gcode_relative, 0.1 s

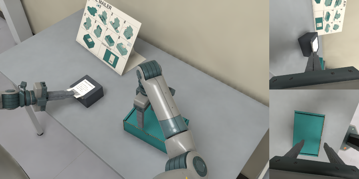R 619 14 138, 0 0 -100, -99 -11 0, 88. L 520 385 90, 85 -39 -34, 37 -2 93, 0. Base. Camera 101 -368 1038, 50 43 -75, 64 -76 -1

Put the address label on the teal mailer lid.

T2 G91 G1 X-5.4 Y0.3 Z3.4 A0.0 B0.0 C0.0 S0.0
